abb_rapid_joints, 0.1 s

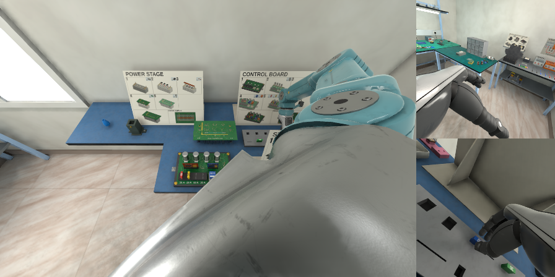R joints 53 79 -115 54 -47 73 -2, 123 -617 833, 0 0 -100, -73 69 0, 14, tips 15 32 125, 21 61 125, 4 61 125. L joints 133 36 -134 141 66 -106 -148, 420 297 1185, 76 11 -64, 15 -99 0, 96, tips 15 12 123, 21 -106 124, 4 -106 125. Torso joints 405. Base. Head -44 56. Camera 90 -49 1449, 40 -38 -83, -69 -72 0
T_ROB_R: MoveAbsJ [53.0,78.7,-115.2,54.2,-46.6,73.3,-1.6], vmax, fine, tool0;
T_ROB_R: g_MoveTo 14.0;
T_ROB_R: Set_thumb [15.4,32.0,124.7];
T_ROB_R: Set_index [20.9,61.3,125.5];
T_ROB_R: Set_middle [3.7,60.8,125.3];
T_ROB_L: MoveAbsJ [133.2,36.4,-133.8,141.4,65.8,-106.1,-147.9], vmax, fine, tool0;
T_ROB_L: g_MoveTo 96.0;
T_ROB_L: Set_thumb [15.2,12.0,123.1];
T_ROB_L: Set_index [21.2,-105.6,124.2];
T_ROB_L: Set_middle [4.1,-106.2,125.3];
Set_torso [404.7];
Set_base [0.0,0.0,0.0];
Set_head [-43.7,56.1];

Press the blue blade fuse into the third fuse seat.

T_ROB_R: MoveAbsJ [50.3,76.1,-115.2,51.1,-44.1,72.4,-3.3], vmax, fine, tool0;
T_ROB_R: g_MoveTo 15.9;
T_ROB_R: Set_thumb [15.4,30.9,124.7];
T_ROB_R: Set_index [20.9,62.4,125.5];
T_ROB_R: Set_middle [3.7,61.9,125.7];
